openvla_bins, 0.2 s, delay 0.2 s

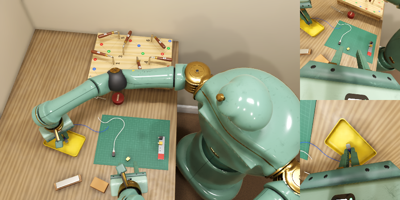R -347 150 1041, -1 50 87, -81 51 -30, 8. L -76 227 887, -12 -33 94, 99 -7 10, 41. Camera 1034, 5 -48 -87

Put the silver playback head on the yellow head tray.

127 130 133 128 128 128 0 128 128 128 128 128 128 94
